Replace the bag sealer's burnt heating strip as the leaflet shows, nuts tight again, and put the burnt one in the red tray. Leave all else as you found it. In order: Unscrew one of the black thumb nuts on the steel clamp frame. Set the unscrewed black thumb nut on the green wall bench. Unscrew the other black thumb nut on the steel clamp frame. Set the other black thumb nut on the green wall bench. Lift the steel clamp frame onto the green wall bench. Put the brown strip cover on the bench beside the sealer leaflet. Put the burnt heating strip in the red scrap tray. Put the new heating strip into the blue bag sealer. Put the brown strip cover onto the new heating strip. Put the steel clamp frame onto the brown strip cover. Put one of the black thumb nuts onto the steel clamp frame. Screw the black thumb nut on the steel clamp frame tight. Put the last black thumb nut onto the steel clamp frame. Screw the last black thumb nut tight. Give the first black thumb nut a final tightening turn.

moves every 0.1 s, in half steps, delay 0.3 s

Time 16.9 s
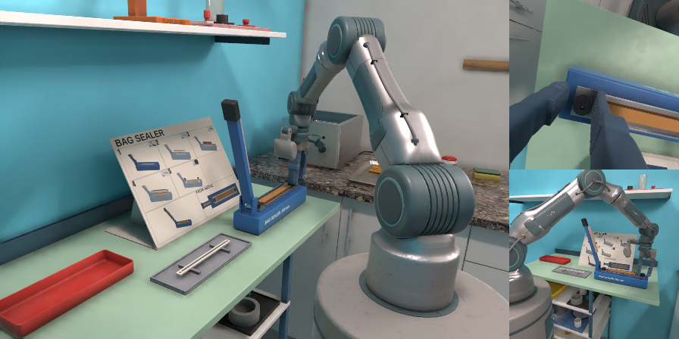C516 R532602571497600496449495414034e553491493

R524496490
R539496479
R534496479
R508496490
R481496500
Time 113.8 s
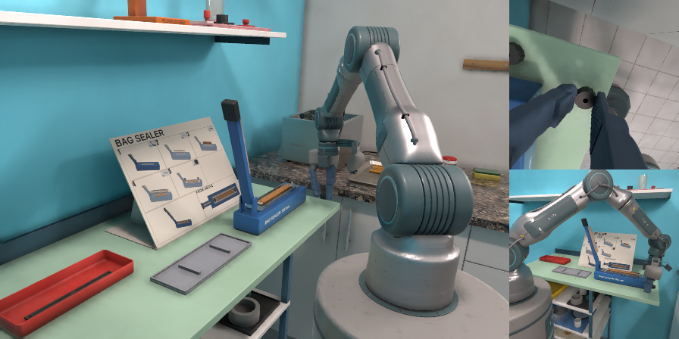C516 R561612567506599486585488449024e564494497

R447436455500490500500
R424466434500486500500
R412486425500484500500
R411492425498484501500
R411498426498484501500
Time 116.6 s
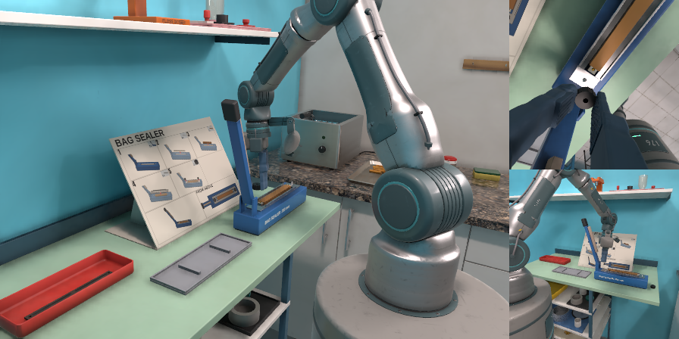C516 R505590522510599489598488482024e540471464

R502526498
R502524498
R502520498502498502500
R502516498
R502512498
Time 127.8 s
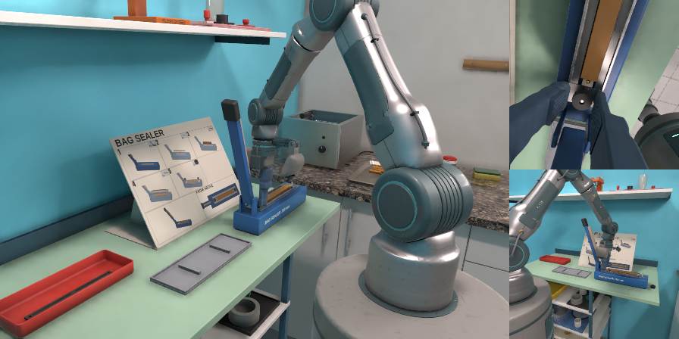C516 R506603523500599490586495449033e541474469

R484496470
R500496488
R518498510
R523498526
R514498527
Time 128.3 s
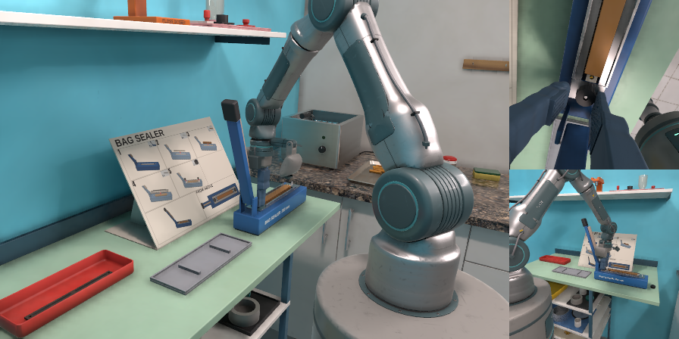C516 R504603521500599490586495449033e539473468

R497498507
R487498482
R481496469
R484496470
R502496487
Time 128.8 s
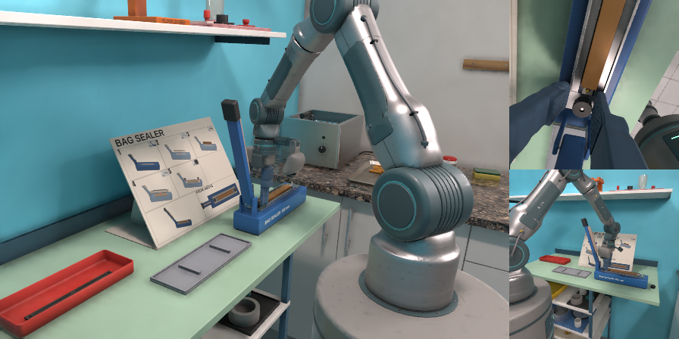C516 R506603525500599489586495449033e540475470

R517498509
R520498525
R512498528
R498498508
R487498482
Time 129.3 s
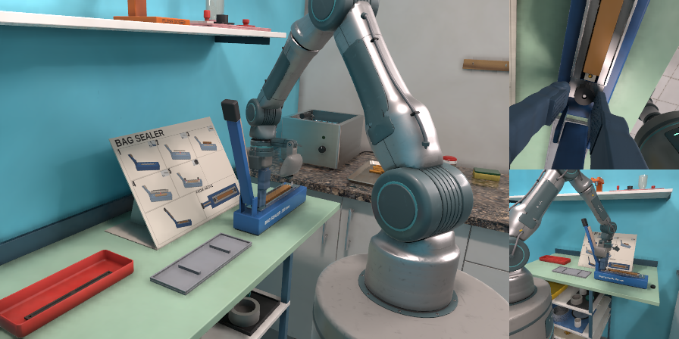C516 R505603521500599490586495449033e540473468

R481496469
R486496469
R502496487
R517498509
R520498525
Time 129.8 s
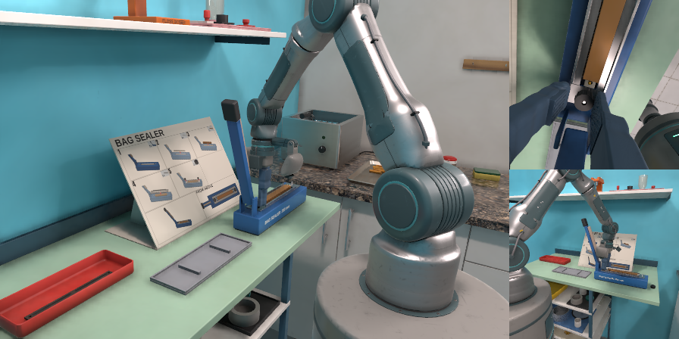C516 R504603522500599490586495449033e540474469

R512498528
R498498508
R487496482
R481496469
R484496470
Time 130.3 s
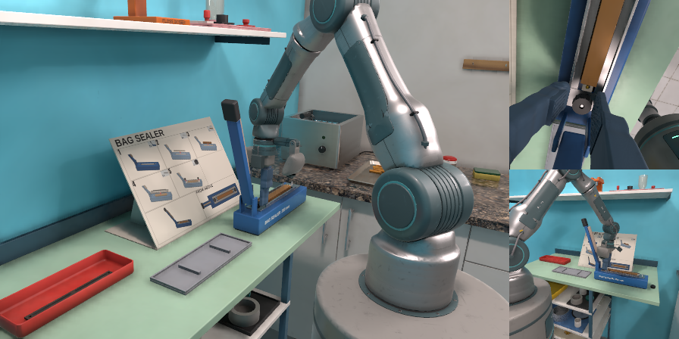C516 R506603525500599490586495449033e541475470

R500496488
R517498509
R522498524
R514498527
R498496508
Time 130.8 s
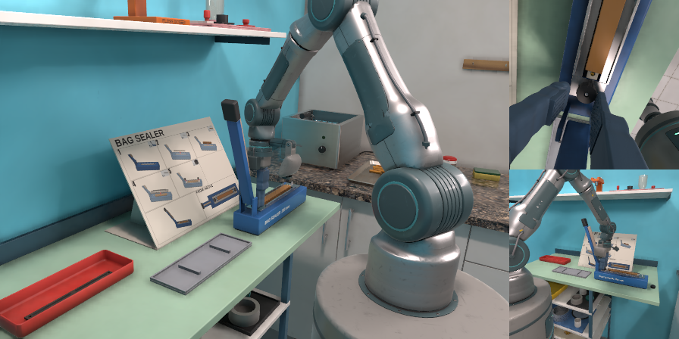C516 R503603520500599490586495449033e539473468

R485496483
R481496469
R486496469
R500496488
R518498510
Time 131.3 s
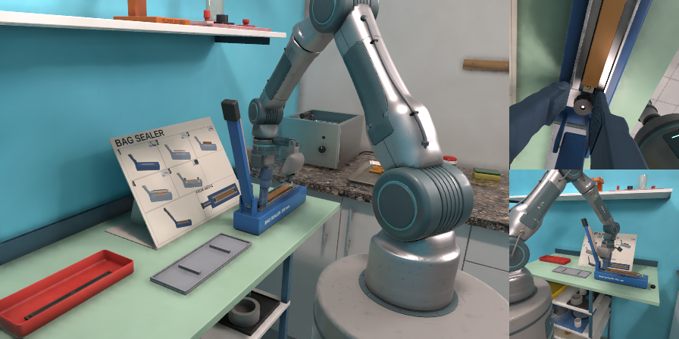C516 R505603524500599489586494449033e540474470

R523498526
R514498527
R497498507
R485498483
R481496469
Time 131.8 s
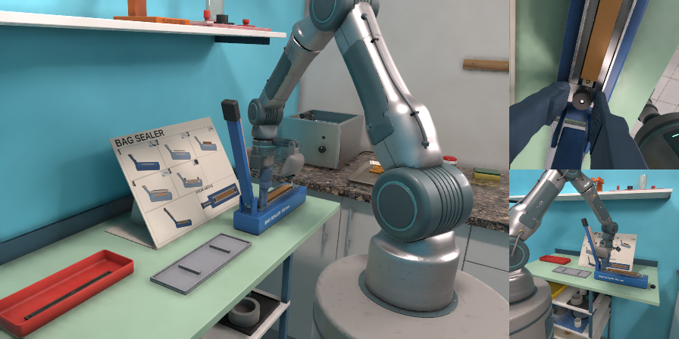C516 R506603522500599490586495449033e541474469

R486496469
R502496487
R517498509
R521498527
R512498528
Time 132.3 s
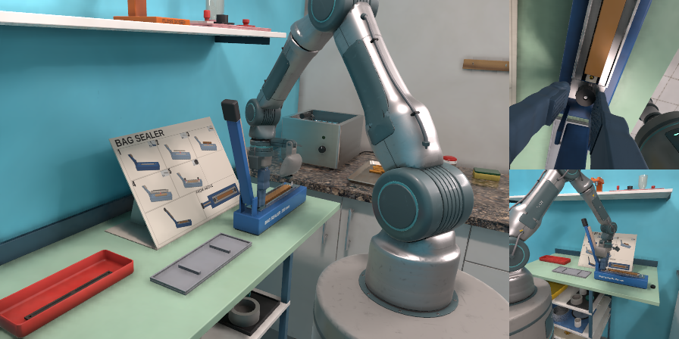C516 R504603521500599490586495449033e539474468

R497496507
R487496482
R481496469
R484496470
R500496488
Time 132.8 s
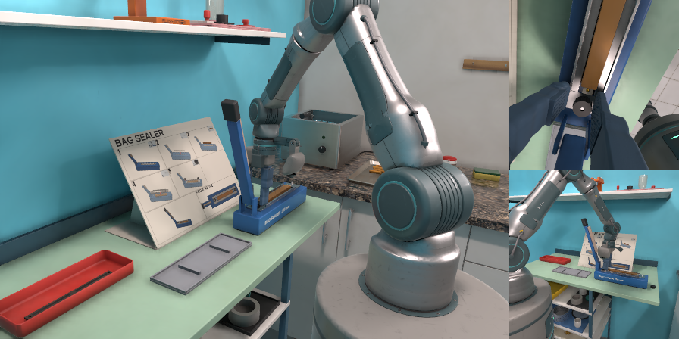C516 R506603525500599489586495449033e540475470

R517498509
R519498512
hold
hold
hold
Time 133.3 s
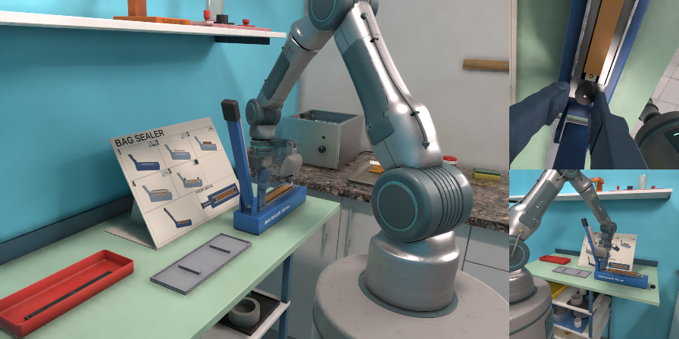C516 R505603521500599490586495449033e540474468

R502498508
R502498515
R496498505
R490496487
R487496478
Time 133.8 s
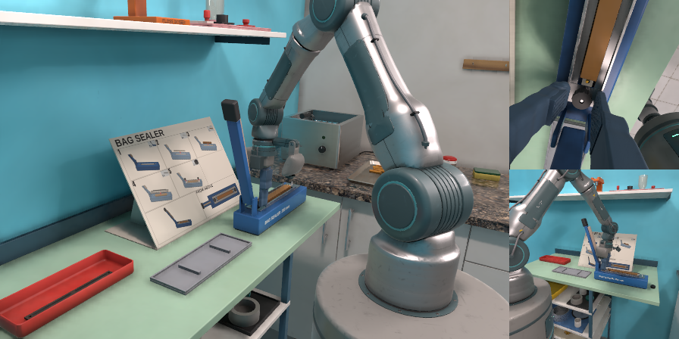C516 R506603522500599490586495449033e540474469

R491496477
R502496492
R515498502
R516498507
hold
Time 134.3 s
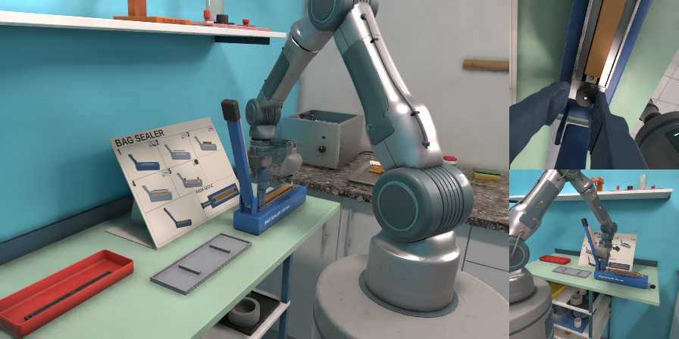C516 R504603521500599490586495449033e539474468

hold
hold
R502498496502500499494
R505498497
hold
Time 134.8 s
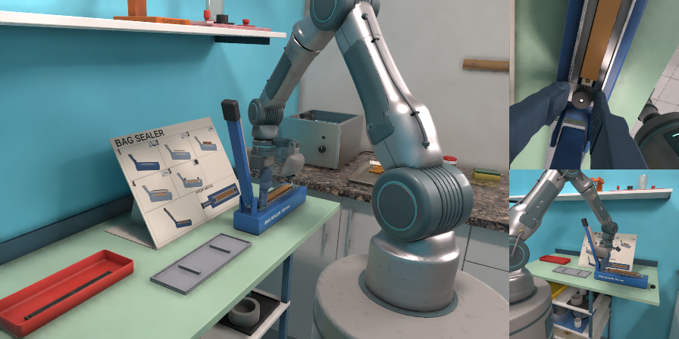C516 R506603522500599490586495449033e540474468

R503496498
hold
hold
hold
hold
R501484497
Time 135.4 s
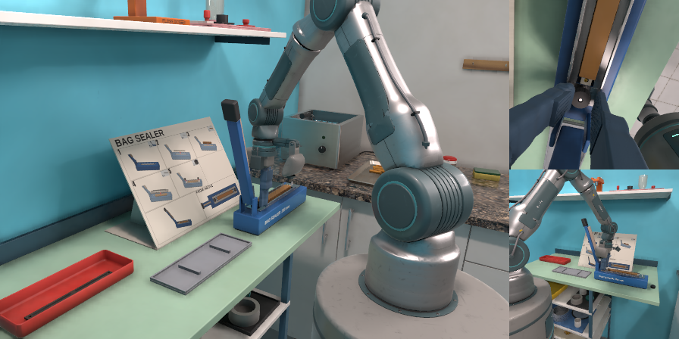C516 R506603522500600490586495449027e541473468

R503470501500500500503
R511470514
R523480530499500498500
R534488552500498496500
R540494567500498496500
R548496581501500495500
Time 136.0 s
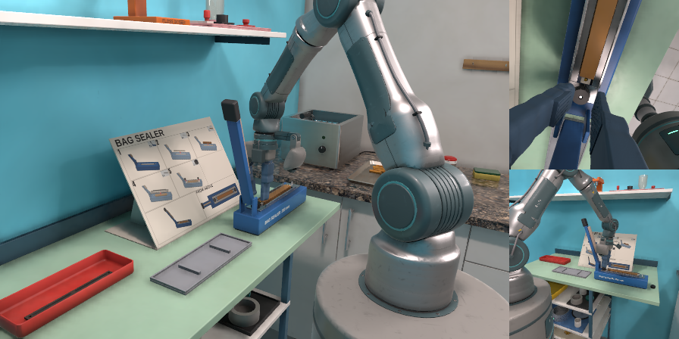C516 R507598524501600490586495449030e542472467

R555498588500500493500
R560498597502500492500
R562498600502500492500
R563498602502500492500
R562498603502500492500
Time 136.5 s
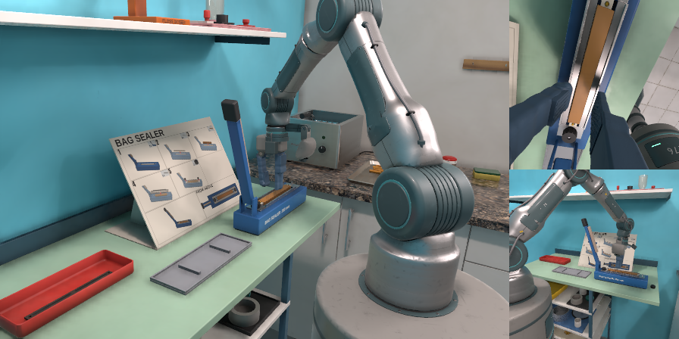C516 R518597542505599490586490450030e545478477

R561498601502498492500
R561500597503498493500
R554510587503500493500
R545522571501500495500
R529538545
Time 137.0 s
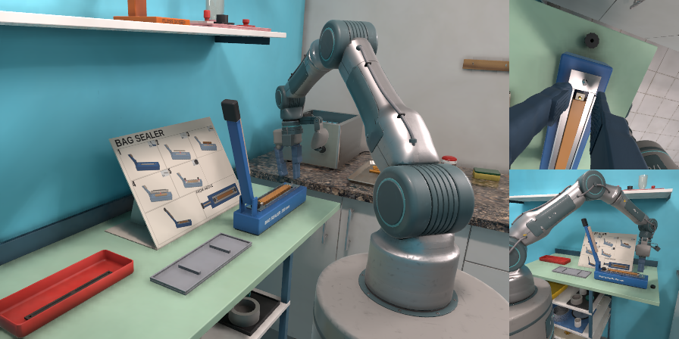C516 R534597570512599490585484450030e549493493

R514546520503500498500
R505544504503500498500
R502536499
R500522500
hold
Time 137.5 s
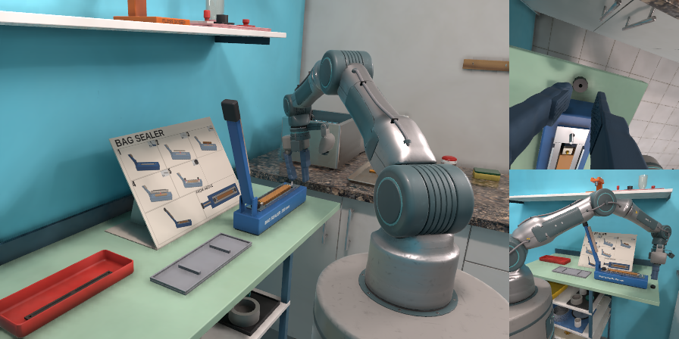C516 R544605586516598490585481450030e552509504

hold
hold
R502510496
R503524498
R503528498
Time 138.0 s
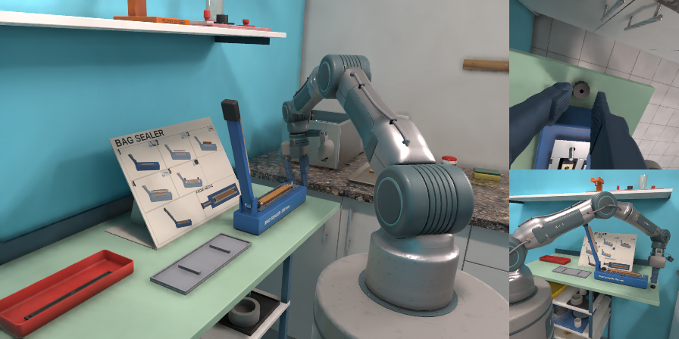C516 R543610586516598491585481450030e551511506

R503524498
R502520496
R501516497
R499510498
R499504498
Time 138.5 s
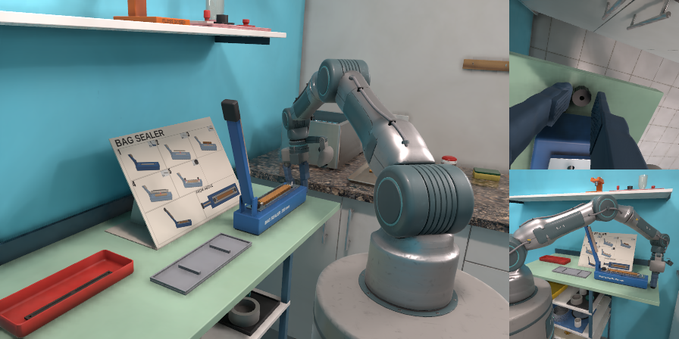C516 R544617586516598491585481450030e551514507

hold
hold
R501496497500500500489
hold
hold
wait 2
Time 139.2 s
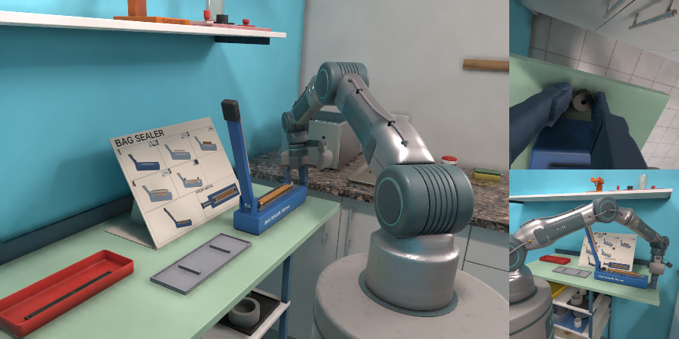C516 R543619586517598491585481450030e551515508

hold
R502498499500500500495
hold
hold
hold
R501484497
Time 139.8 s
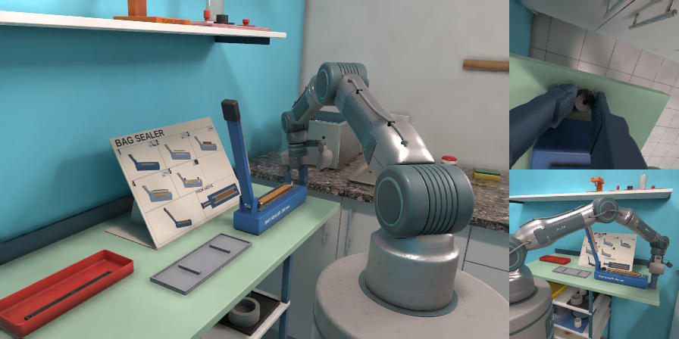C516 R543619586517598490585481450024e551516508

R501472497
R501460497
R502456496
R502446496
R501436497
R499424494
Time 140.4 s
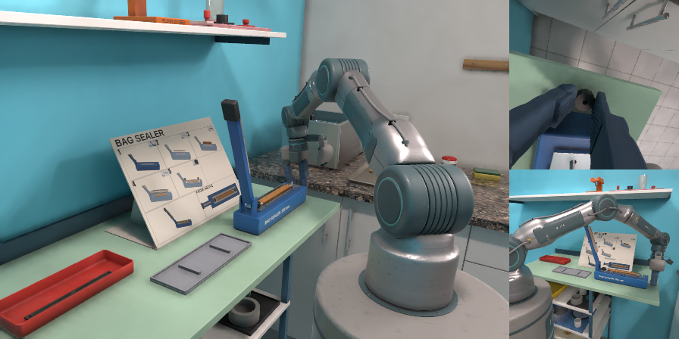C516 R543613586517598491585481450024e551513507

R495420487500502500500
R485430471500506500500
R477448458498510501500
R475468452498510501500
R476484456498508501500
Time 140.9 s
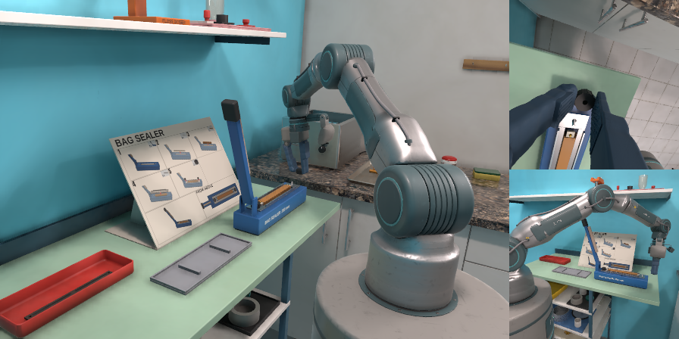C516 R543597585516598491584481450024e552505502

R479494461500508500500
R483496468500506500500
R490496480
hold
hold
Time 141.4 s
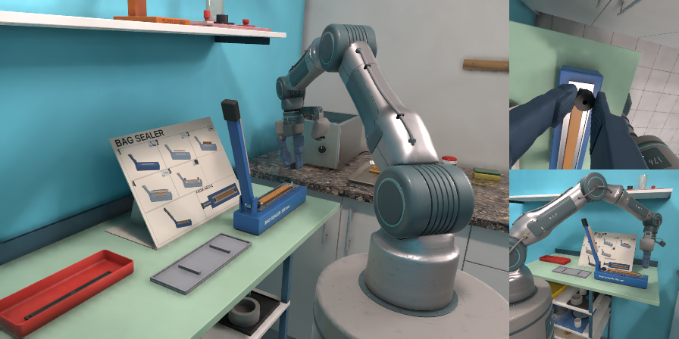C516 R536590574516598490580481442024e550495495

hold
R503508498
R502520496500502500500
R503526498
R503526498
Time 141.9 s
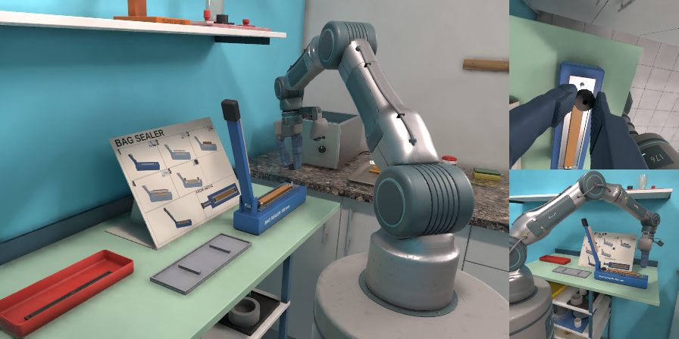C516 R535590573515598489579481442024e549493494

R503522498500500500500
R502518496
R500514497
R500514497
R503510498
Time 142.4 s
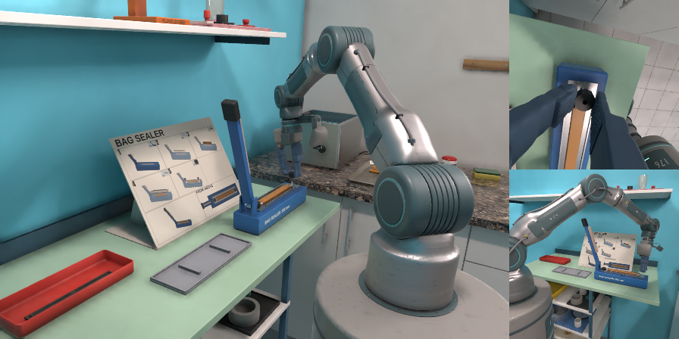C516 R535597573515598489579481441024e549496495

R503508498
R503506498
R500508497
R502510499
R502510499
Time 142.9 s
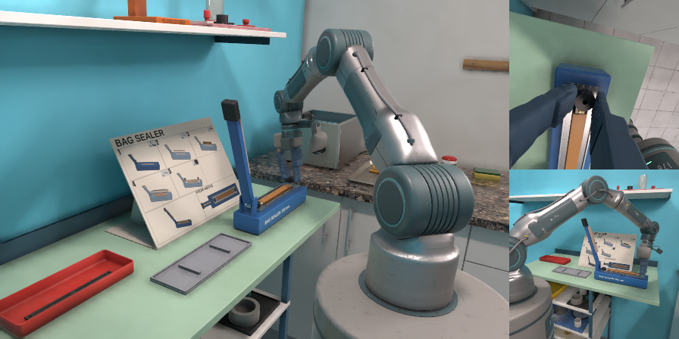C516 R535601573515598489579481442024e548497496

hold
hold
R505500496500504500500
R504500495500516500500
R502500493500546500500
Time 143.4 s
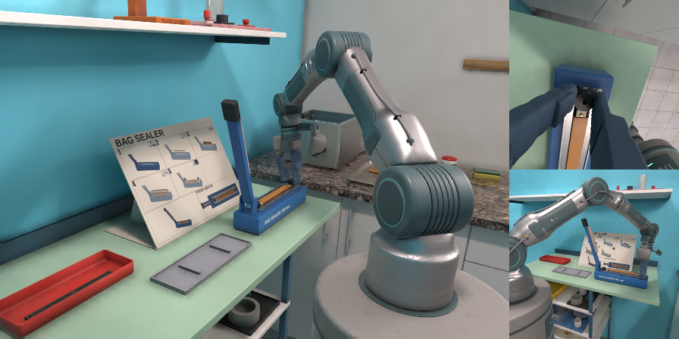C516 R535603573516598489579481442024e548498497

R498500491500576500500
R496500490500590500500
R493500493500592500500
R494500495499594502500
R493500496499594502500
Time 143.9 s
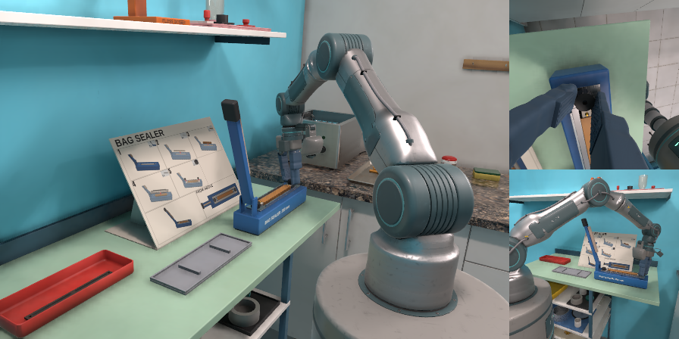C516 R534603572510598484550481416024e549499498

R494498497498594500500
R494498500498592498500
R496498501500578500500
R498498501500558500510
R501498497498534501504
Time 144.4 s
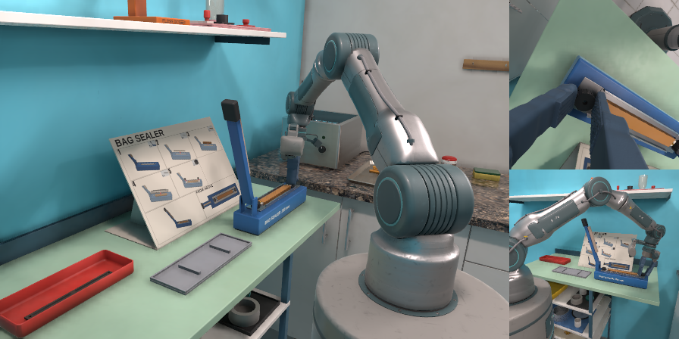C516 R531603571495598482478481404024e553499499

R502498496502510499500
R505494496513486490500
R509488495523472484505
R520488490519480489500
R526492488507492496500
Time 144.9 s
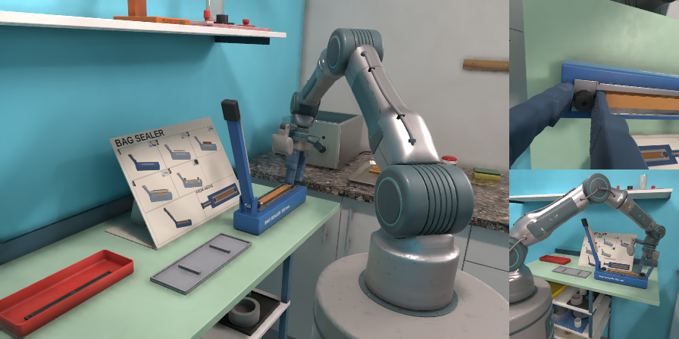C516 R530603572489598486440483422028e554497498

R512498500
R486498515
R469498523
R469498518
R491498501
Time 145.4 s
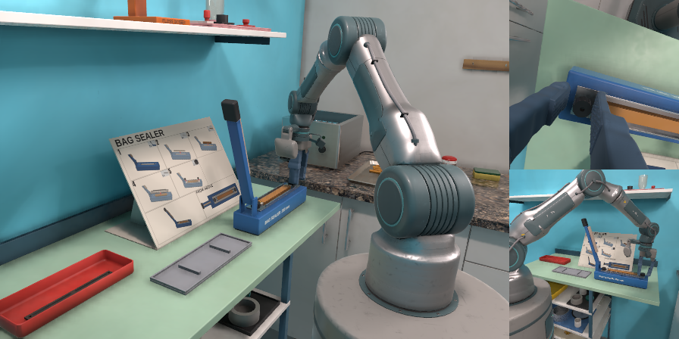C516 R533602570497600495450494414033e553491493

R515498482
R533496478
R535494484
R513498502
R484498516
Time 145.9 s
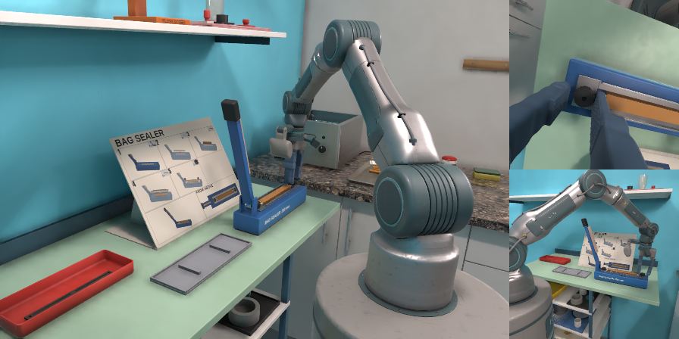C516 R530602571497600495450495414033e552492494

R468498521
R469498518
R491498501
R516496484
R533496478
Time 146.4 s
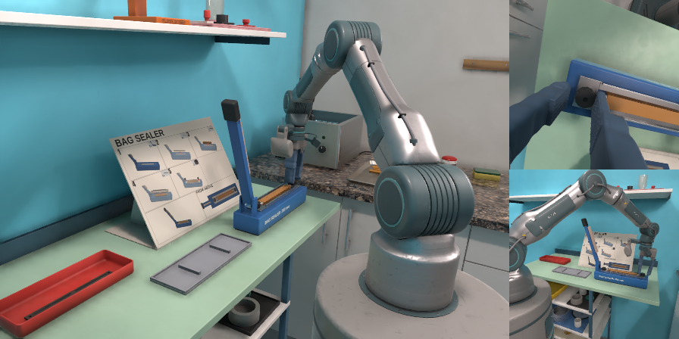C516 R529602573497600495450494414033e552493494

R533496485
R512498500
R486498515
R469498523
R467498519
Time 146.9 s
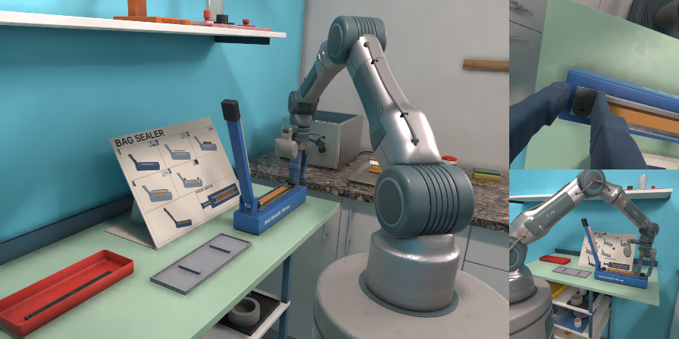C516 R533602570497600495449494414033e553490492

R489498502
R516498484
R533496478
R535494484
R512498500
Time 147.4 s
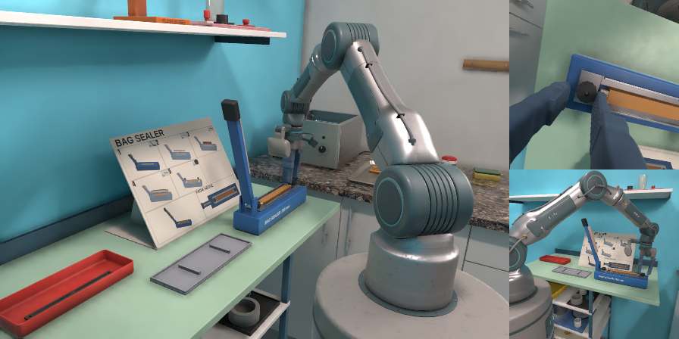C516 R529602573497600495449494414033e551493494

R483498515
R467498522
R469498518
R491498501
R516498484
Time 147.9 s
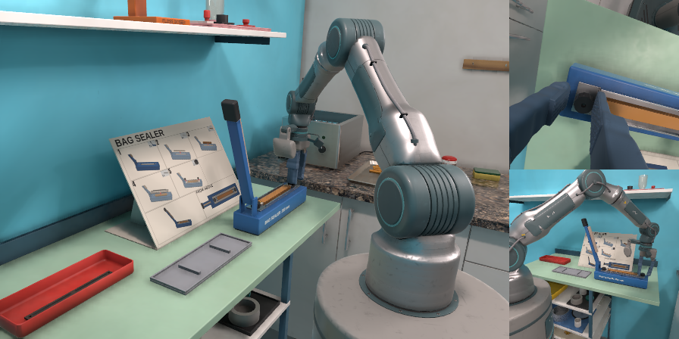C516 R532602571497600495450494414033e553492493

R533496478
R535496484
R512498500
R484498516
R468498524
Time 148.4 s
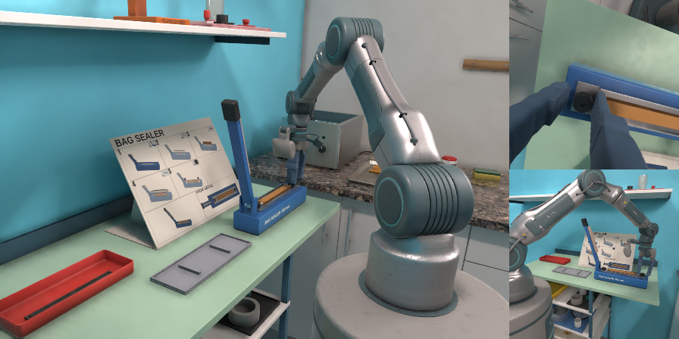C516 R531602571497600495449495414033e553491493

R467498519
R491498501
R517498481
R533496478
R534494487
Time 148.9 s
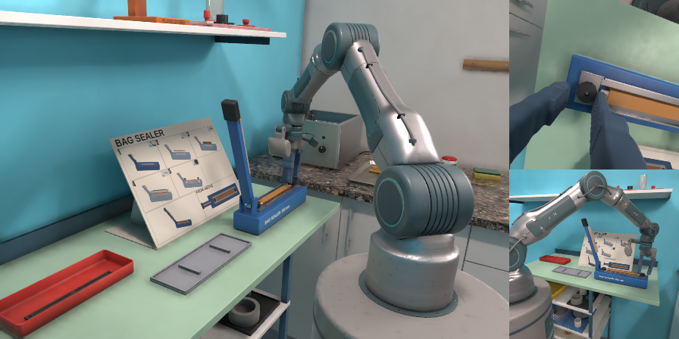C516 R528602573497600495449494414033e551494495

R511498503
R483498515
R468498521
R469498518
R491498501
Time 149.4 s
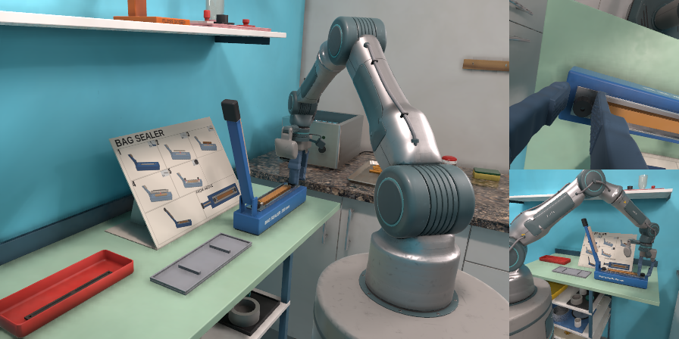C516 R533602570497600495450494414033e553491493

R516498484
R533496478
R533496485
R512498500
R486498515
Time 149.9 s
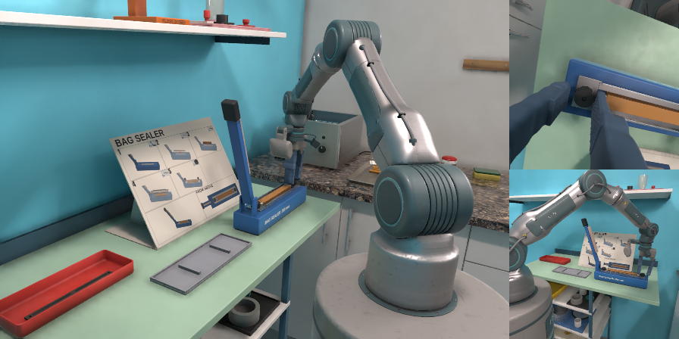C516 R530602571497600495449494414033e552492494

R469498523
R467498519
R489498502
R513498483
R518496480
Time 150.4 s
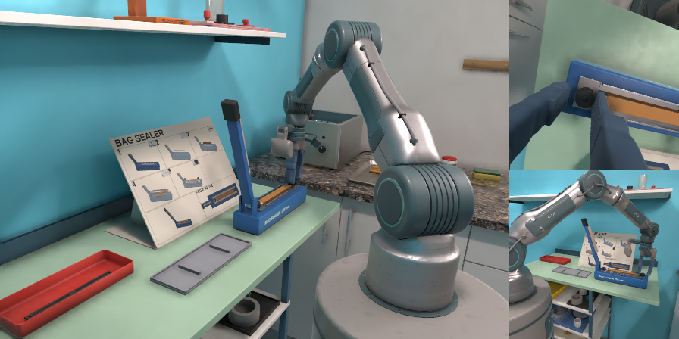C516 R529602573497600495450494414033e552493494

hold
hold
hold
hold
R516498493
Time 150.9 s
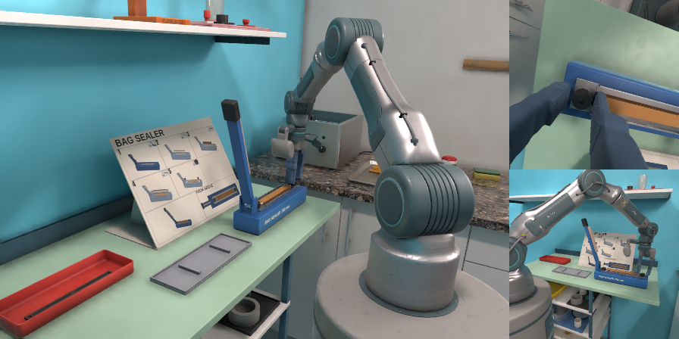C516 R530602571497600496449495414033e552491493

R528498493
R514496503
R486496515
R468496521
R471496517
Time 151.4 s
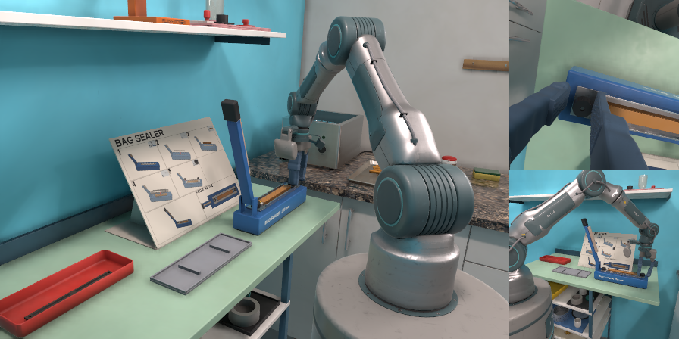C516 R533603570497600495449494414033e553491493

R491496501
R515496482
R532496479
R534496487
R511498503
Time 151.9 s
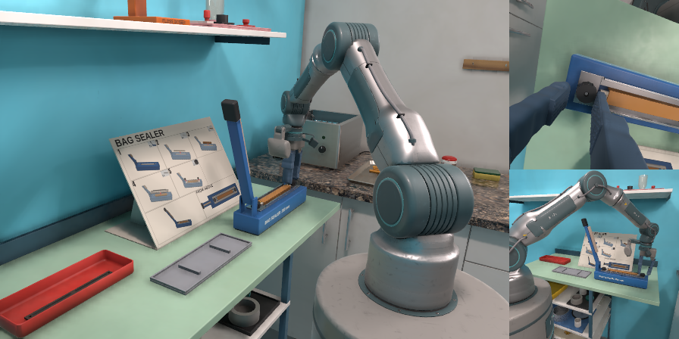C516 R529603572497600495449494414033e551494494

R485498514
R470498520
R471498517
R491498501
R514498485
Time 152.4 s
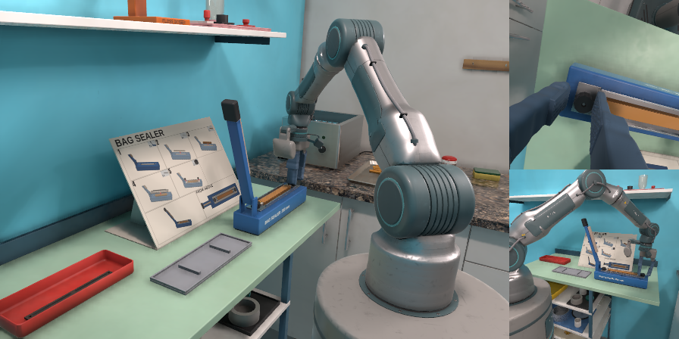C516 R531602572497600495450494414033e553492494

R532496479
R531494486
R510498501
R486498515
R470498520
